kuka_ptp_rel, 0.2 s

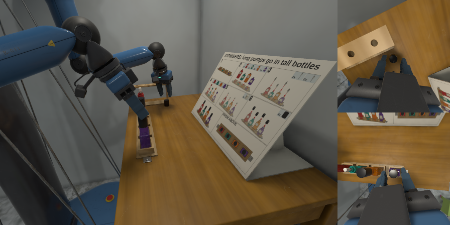R joints -24 -31 137 -5 -78 10, 329 -127 140, 46 11 -88, 24 -97 0, 41. L joints -4 -2 104 -15 -93 57, 460 246 70, 17 25 -95, 82 -57 0, 41. Torso joints 709. Base. Camera 341 -562 315, 14 91 -40, 98 -18 -5

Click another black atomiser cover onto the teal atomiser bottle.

R: PTP_REL {A1 4.27, A2 0.00, A3 3.30, A4 0.90, A5 -4.76, A6 -1.32}
L: PTP_REL {A1 -0.06, A2 0.34, A3 -1.74, A4 -0.30, A5 0.98, A6 1.98}
